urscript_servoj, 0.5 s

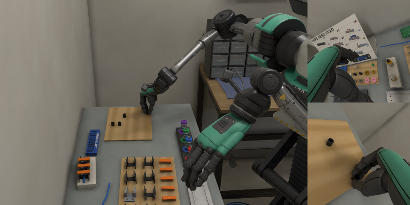R joints 99 98 -126 105 -142 64 -73, 341 -592 23, 1 0 -100, 23 -97 0, 6, tips 14 38 125, 24 59 126, 6 58 126, -10 40 63, -21 39 57. L joints 66 34 -32 101 42 -103 34, 564 191 321, 0 0 -100, -100 0 0, 96, tips 15 12 123, 21 -106 124, 4 -106 125, -13 -107 122, -28 -104 102. Torso joints 283. Base. Camera 958 721 827, -39 -79 -47, -90 44 0
servoj([1.7344, 1.7159, -2.1936, 1.8403, -2.4747, 1.1235, -1.2715]) # right
rq_move(240) # right
set_thumb([0.014, 0.038, 0.125]) # right
set_index([0.024, 0.059, 0.126]) # right
set_middle([0.006, 0.058, 0.126]) # right
set_ring([-0.010, 0.040, 0.063]) # right
set_little([-0.021, 0.039, 0.057]) # right
servoj([1.1579, 0.5910, -0.5611, 1.7644, 0.7328, -1.7978, 0.5900]) # left
rq_move(0) # left
set_thumb([0.015, 0.012, 0.123]) # left
set_index([0.021, -0.106, 0.124]) # left
set_middle([0.004, -0.106, 0.125]) # left
set_ring([-0.013, -0.107, 0.122]) # left
set_little([-0.028, -0.104, 0.102]) # left
set_torso([0.283])
set_base([0.000, 0.000, 0.0000])

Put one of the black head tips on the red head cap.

servoj([1.7615, 1.8077, -2.0277, 2.0354, -2.4266, 1.3413, -1.3535]) # right
rq_move(255) # right
set_thumb([0.015, 0.043, 0.123]) # right
set_index([0.023, 0.055, 0.125]) # right
set_middle([0.006, 0.055, 0.124]) # right
set_ring([-0.010, 0.041, 0.059]) # right
set_little([-0.021, 0.041, 0.054]) # right
servoj([1.1579, 0.5908, -0.5612, 1.7627, 0.7327, -1.7968, 0.5891]) # left
